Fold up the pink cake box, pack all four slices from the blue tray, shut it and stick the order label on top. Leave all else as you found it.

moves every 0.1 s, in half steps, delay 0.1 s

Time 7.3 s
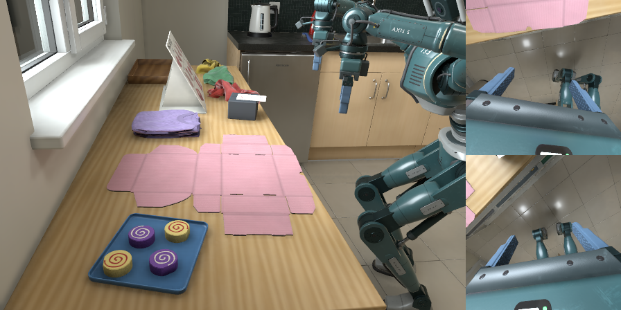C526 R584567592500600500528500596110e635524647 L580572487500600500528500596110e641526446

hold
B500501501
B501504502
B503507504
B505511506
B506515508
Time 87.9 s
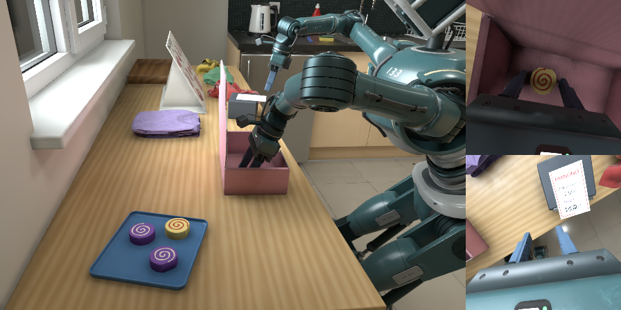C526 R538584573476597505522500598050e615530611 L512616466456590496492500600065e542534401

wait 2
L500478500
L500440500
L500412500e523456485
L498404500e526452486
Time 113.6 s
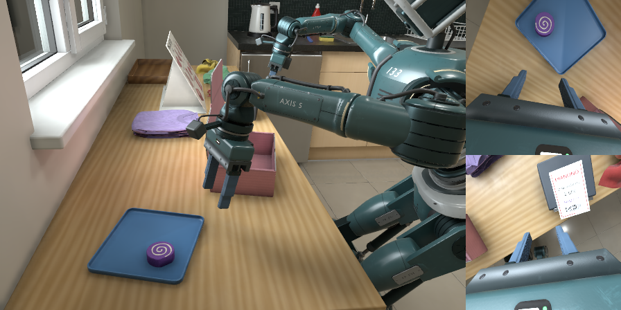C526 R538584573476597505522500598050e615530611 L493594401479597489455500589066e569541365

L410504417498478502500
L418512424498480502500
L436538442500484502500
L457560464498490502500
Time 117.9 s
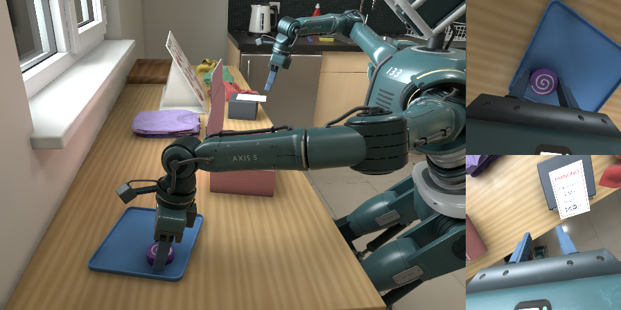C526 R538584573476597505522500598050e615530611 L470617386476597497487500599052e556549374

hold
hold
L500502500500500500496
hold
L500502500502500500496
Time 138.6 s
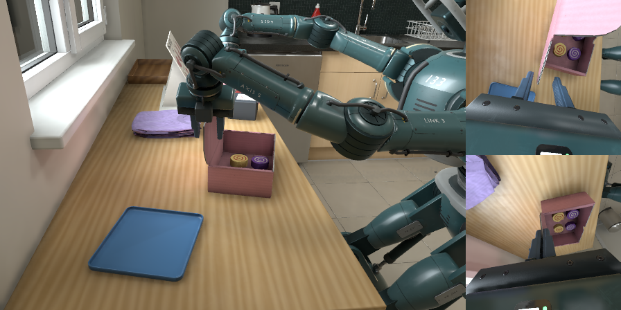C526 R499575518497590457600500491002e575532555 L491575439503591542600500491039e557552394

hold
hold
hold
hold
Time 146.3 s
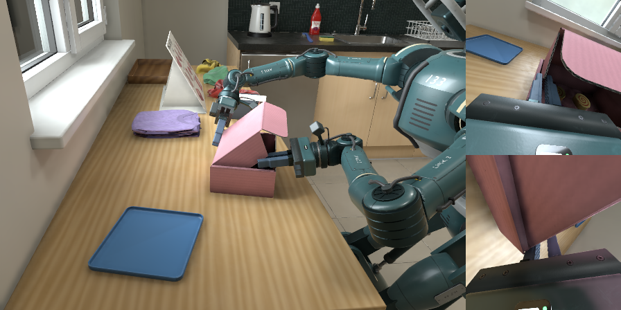C526 R493607495477569431511431428014e574559562 L520596450402518504503491600012e569580373

L504496500
L536488499500500498500
L568480496497502492500e498496502
L560480499495508484500
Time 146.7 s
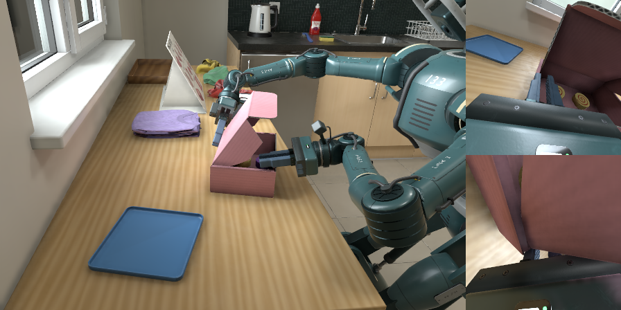C526 R493607495477569431511431428014e574559563 L523595450402519504502491600012e569580373

L532482501488516477500
L524482502481528466500
L530478501476536454500
L538476501473540448500
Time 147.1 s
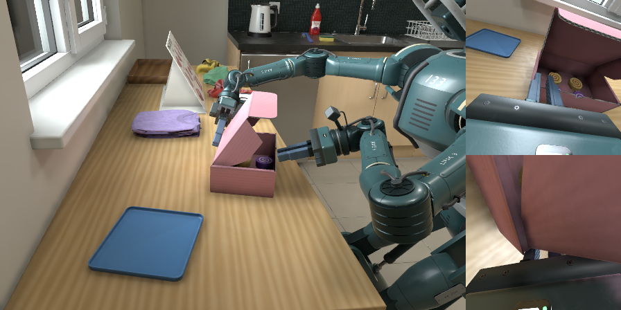C526 R493607495477569431511431428014e574559563 L533591450408537513514499599012e570574368

L538474503473542448500e514424471
L530460518472546456500
L519444534473552466500
L507430554474558474500
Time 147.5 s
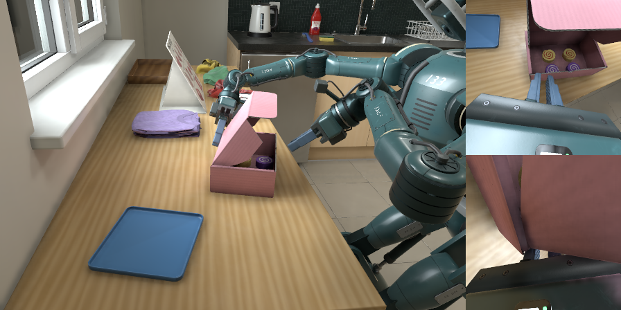C526 R494606495477569431511431428014e574558563 L540585451434570526545509589012e572558362

L498418566472562482500
L490416571475564486500
L484424570477564486500
L462450572483560483500
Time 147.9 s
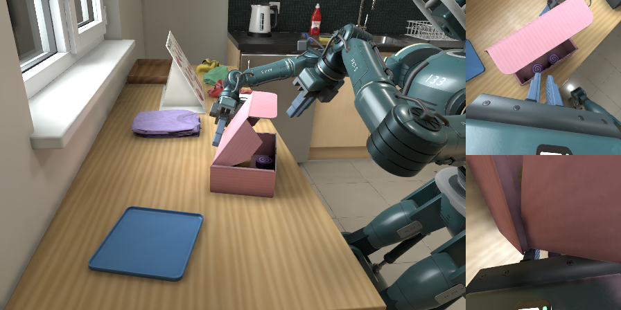C526 R494607495477569431511431428014e574558563 L540568464461585534581515557012e564546374

L440478571486556481500
L431496564490548483500
L431502556493542485500
L436504548493536487500
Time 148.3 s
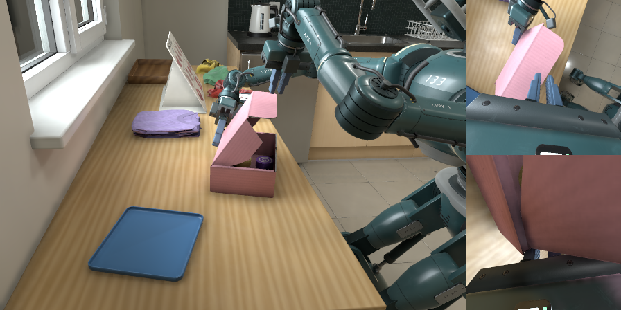C526 R493607495477569431511431428014e574558563 L529560480488593534598506517012e557542396

L443506541495532488500
L457506532495524490500
L475504516
L492504503498502500500
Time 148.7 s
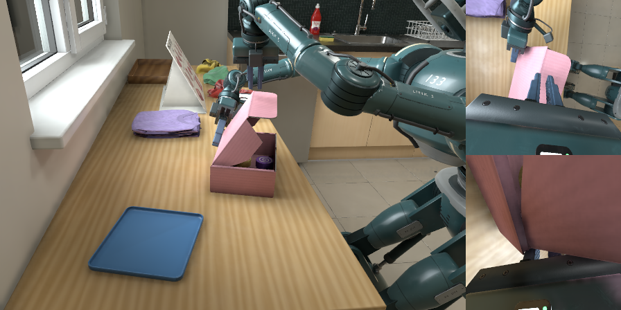C526 R493607495477569431511431428014e574558563 L518561490508595531599494491012e557539419

hold
hold
hold
hold
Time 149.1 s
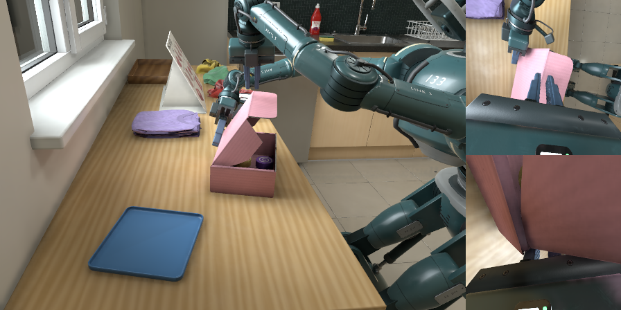C526 R493607495477569431511431428014e574558563 L517561489508595530599495491012e557539419

hold
L498502498
hold
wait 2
R504500500500502500486 L512522503501502506534
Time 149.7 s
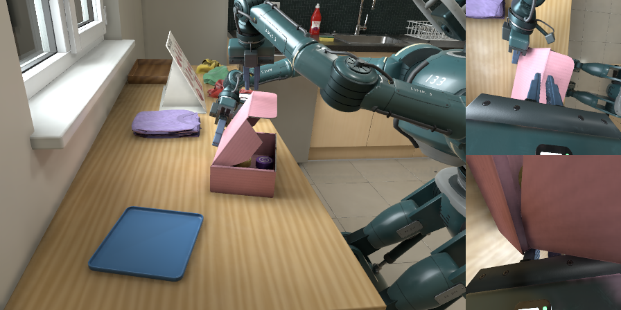C526 R493607495477569431511431428014e574558563 L517561489508595530599495491012e557539419

R506500497 L522540504501504510500
R506500497500502500500 L516530503
L506512501500500504500
L510514503501500510500e500504476
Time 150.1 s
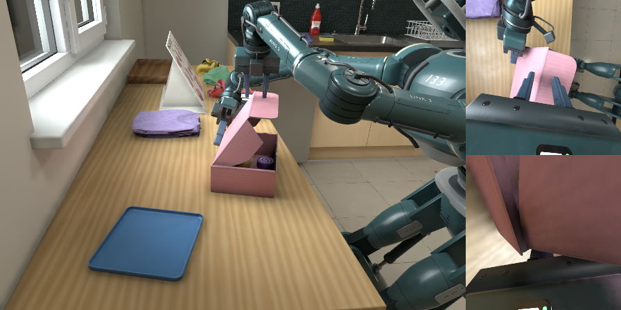C526 R495607494476568431510431428000e575558564 L520567490503595530599500490040e556543414

L520526500501500516500
L524532500501500512500
L522532498501500506500
L520534498501500514500
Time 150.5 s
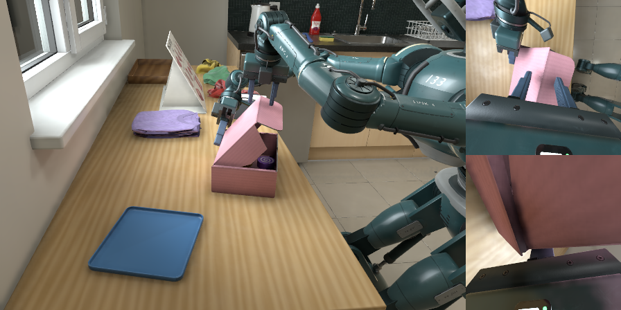C526 R495606494476568431510431428000e575558564 L524572490495595531599509490046e555546408

L520536498502500528500
L520534498503500532500
L518532498503500532500
L510536499505498536500
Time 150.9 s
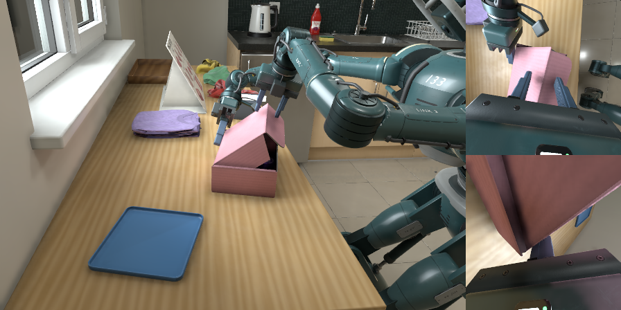C526 R495606494476568431510431428000e575558564 L529580489473590533594531490046e556550399

L500538500506500542500
R500502500 L490530501503500538500
L484524501502500526500
L478524502501500514500e501506494
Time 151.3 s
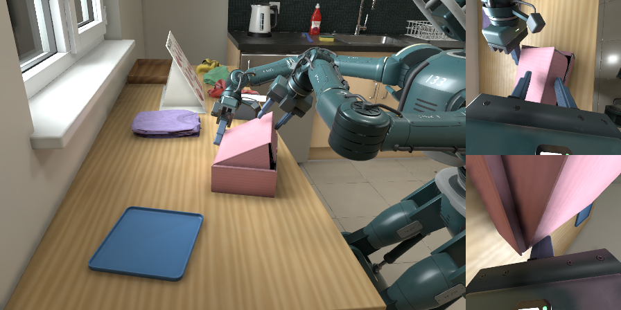C526 R494606494476568431510431428000e575558564 L528587490451579536583555491047e556554395

Re500496500 L474522502e500506498
L478514500
hold
hold
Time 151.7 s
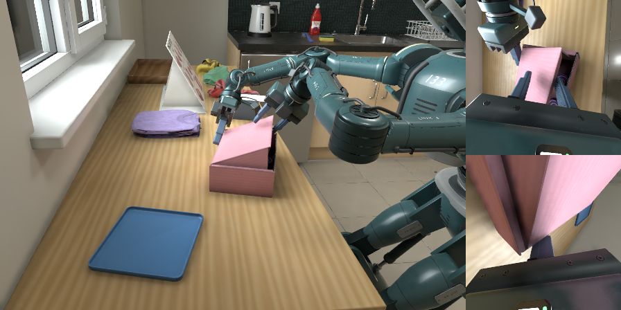C526 R494606495475568431510431428000e575557564 L526590490450579537582556491047e556554395

hold
L492506501500500502500
L494512501500502502500
L498514500500502496500
L502514498497500490500
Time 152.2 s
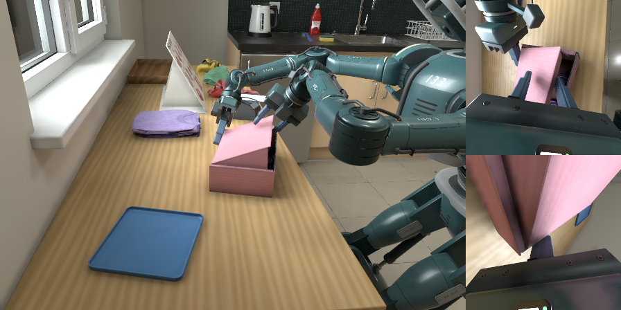C526 R494606495476568431510431428000e575557564 L526591490451578537582556490047e557555394

L504512498497500486500
L506512497496500482497
L506512499495500468500
L506510499494500454500
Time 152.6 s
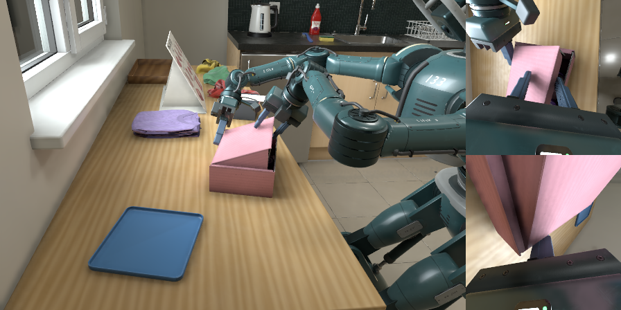C526 R494606495476568431510431428000e575557564 L528593490458583536587548489048e556556395

L506506499493500446500
L504506500494500448500
L502506500497500466500
L500506500499500486500
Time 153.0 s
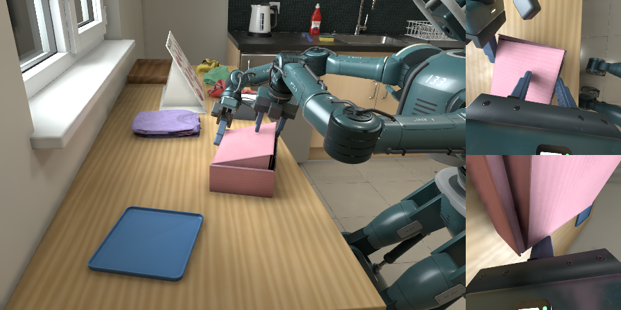C526 R494607494476568431510431428000e575558564 L529594489489594532598515488048e555557400

L498506502499500494508
hold
hold
L498506500
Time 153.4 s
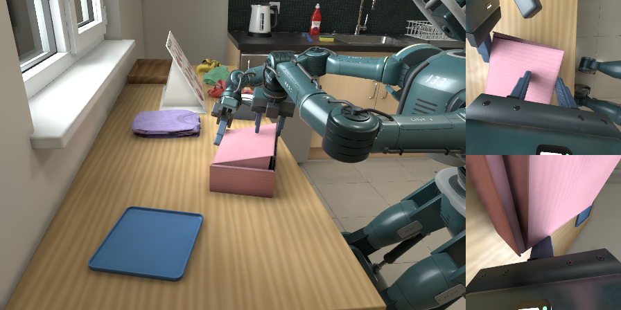C526 R495606494476568431510431428000e575558564 L530594489495595532599510488049e555557401

hold
hold
hold
L500512500497500484500
